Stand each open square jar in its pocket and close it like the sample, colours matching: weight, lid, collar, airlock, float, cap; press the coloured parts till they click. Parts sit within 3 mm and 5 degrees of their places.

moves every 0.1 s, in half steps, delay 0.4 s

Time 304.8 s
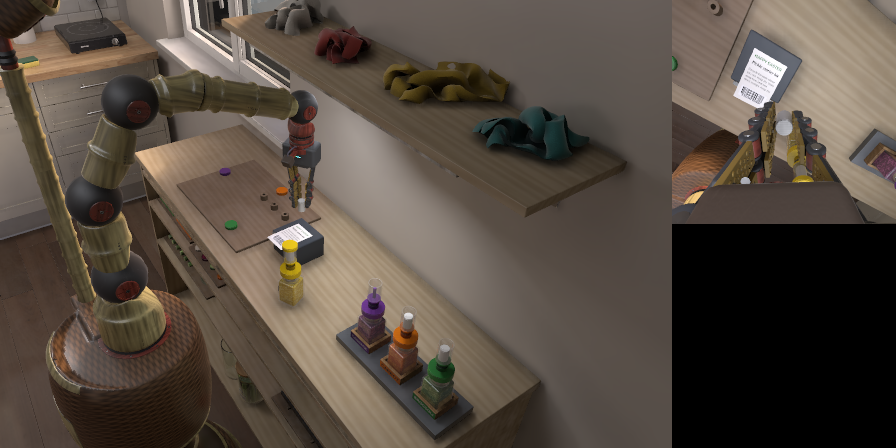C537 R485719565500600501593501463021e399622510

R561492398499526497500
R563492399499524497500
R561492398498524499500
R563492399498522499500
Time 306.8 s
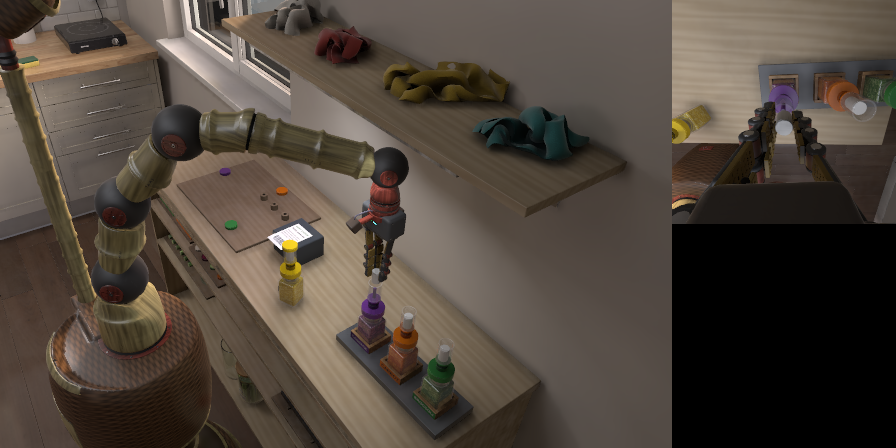C537 R531715491500600501561501421021e427629493

hold
R495496503
hold
hold
R497504501
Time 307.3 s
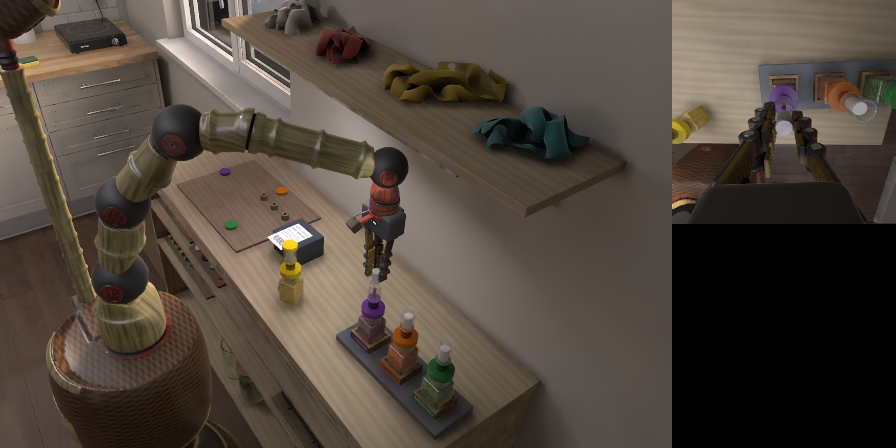C537 R531715491500600500561500421021e427629493

R497512501
R497518501
R498514499
R498508499
R496504501500500500511
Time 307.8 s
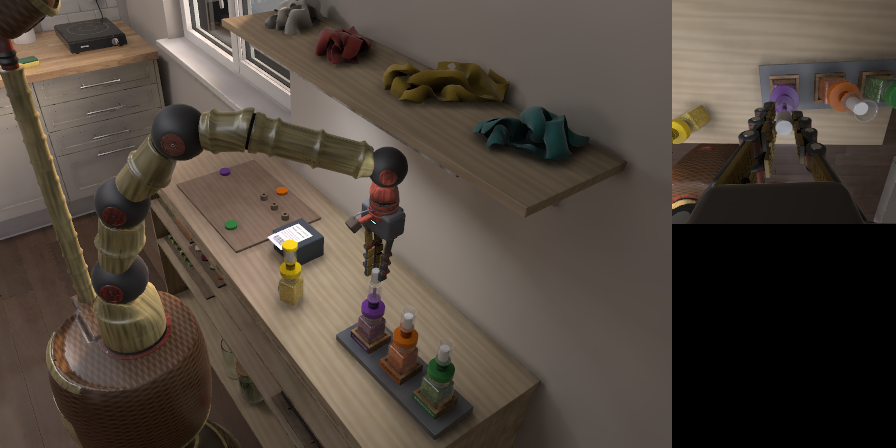C537 R531715491500600500561500421021e427629493

R496500501
hold
hold
hold
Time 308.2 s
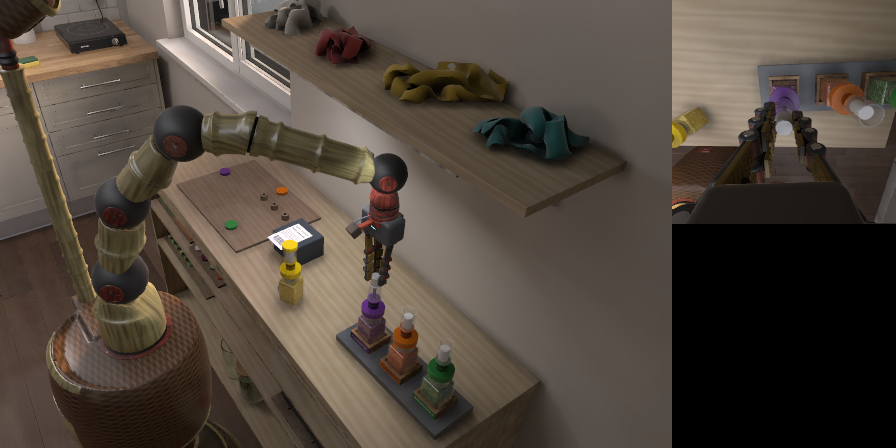C537 R531719491500600500561500421021e427630493

hold
hold
hold
hold
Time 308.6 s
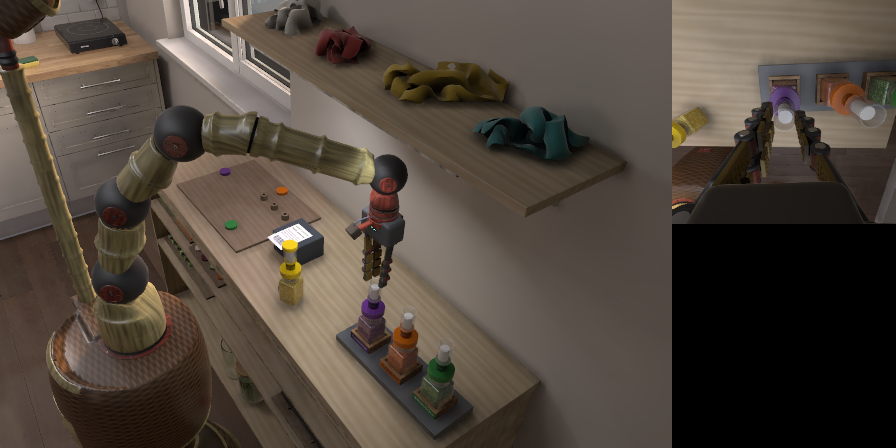C537 R531720491500600500561501421031e427630493

hold
hold
hold
hold
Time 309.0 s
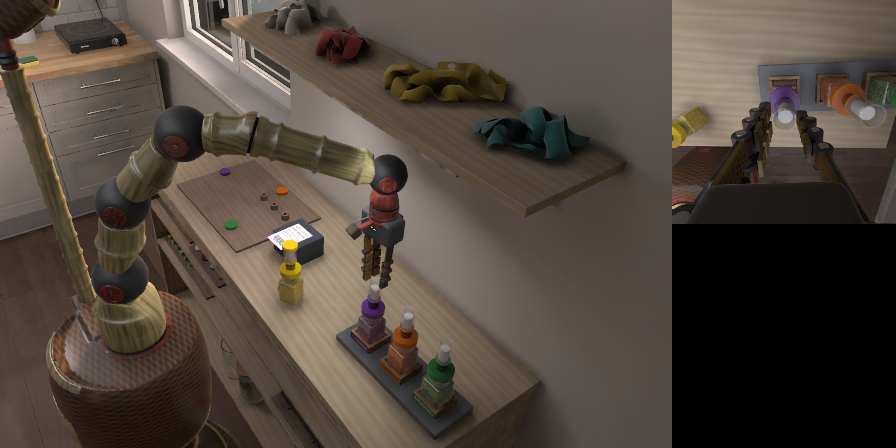C537 R531720491500600500561501421032e427630493

R496488505
R494482513498500499526
R490484530
R484492549
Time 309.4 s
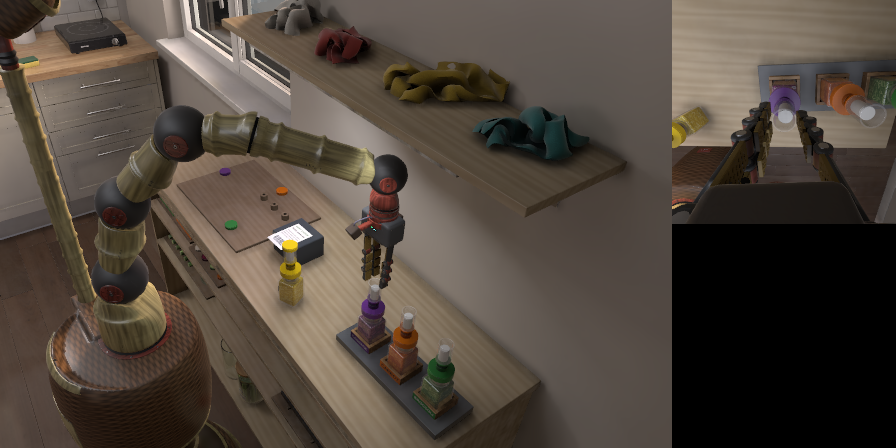C537 R531720491500600500561501421032e427630493

R479502569
R477510581
R474516586502500501500
R471516583
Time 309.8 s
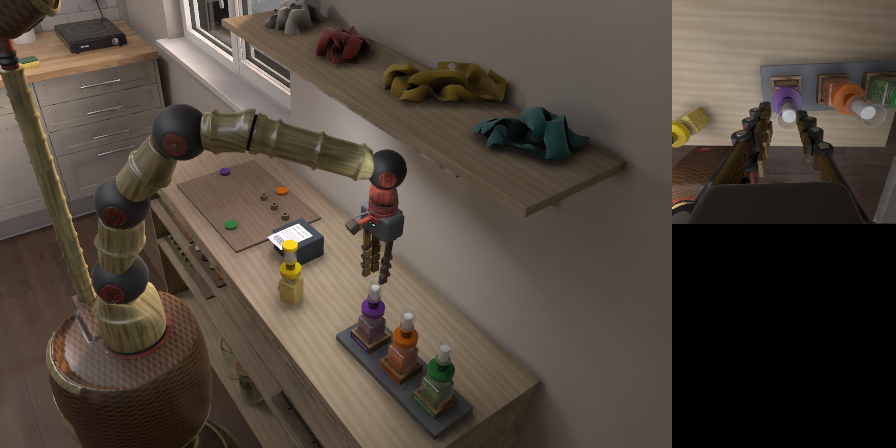C537 R530718494500600500561500421032e426629494

R461518580
R452520581
R443522584
R436522586
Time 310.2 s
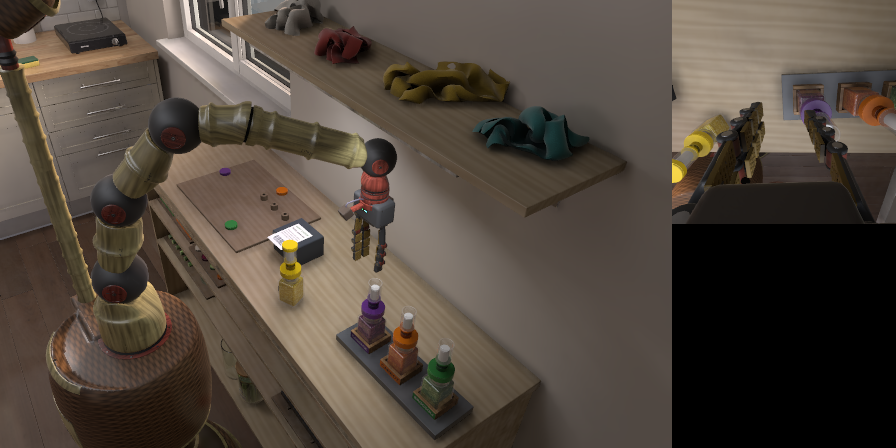C537 R526720509500600499561500421056e424628499

R428524584
R422524582
R417526578
R416524576
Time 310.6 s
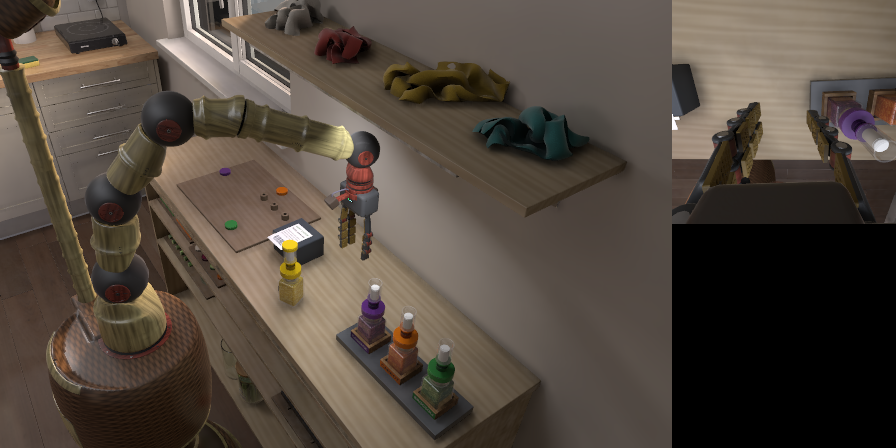C537 R518725526500600500561500421058e418627504

R415526573
R415526573
R414526570
R414526570
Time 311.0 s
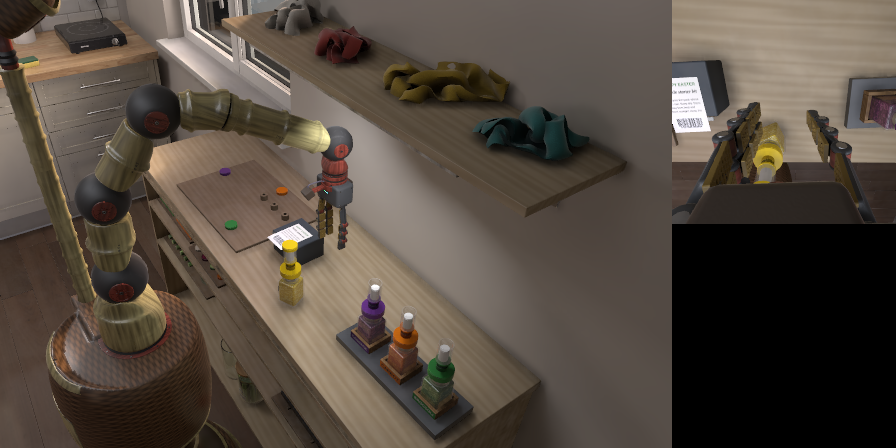C537 R503730543501600499561499421058e410625507

R414526570
R414524570
R414524569
R414526569
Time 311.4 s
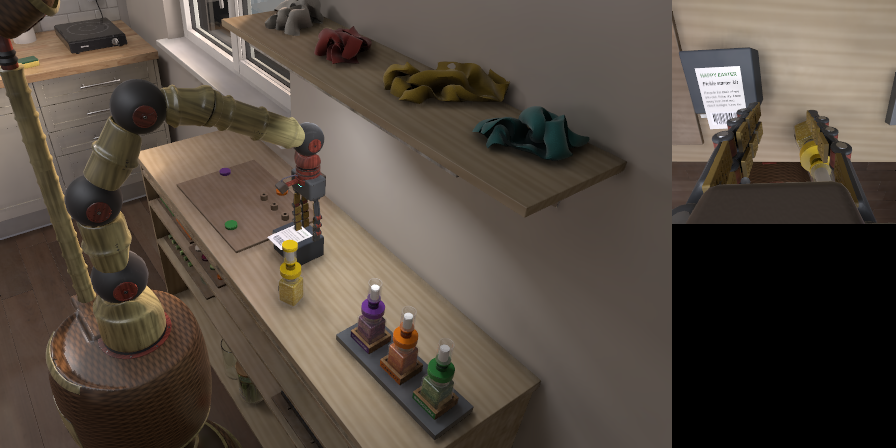C537 R486736558501600499561499421058e402624509

R414526569
R415526571
R414526570
R416526569501500503500
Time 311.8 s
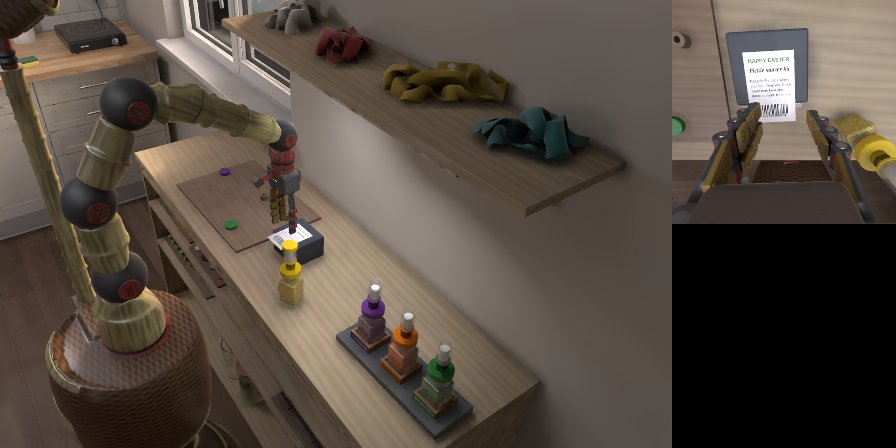C537 R468742572501600499561499421058e397624512

R417526567
R419526566
R425528562
R434528554
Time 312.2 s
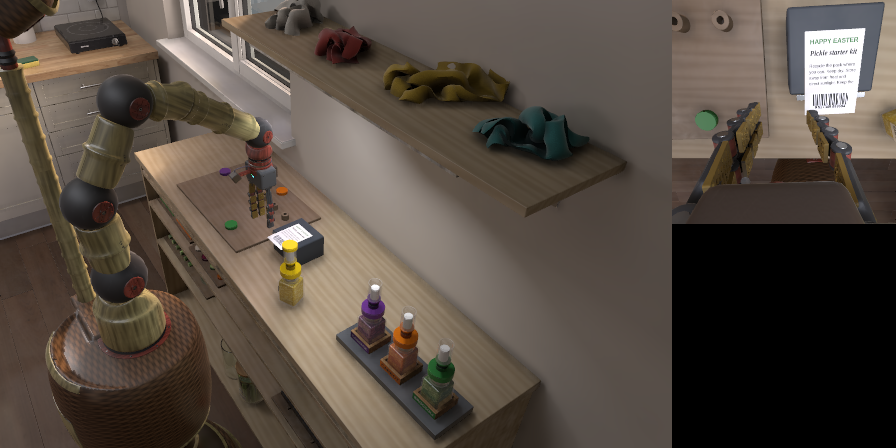C537 R451748587501600499561499421058e394625516

R445528545
R456526538
R465524529
R475524519
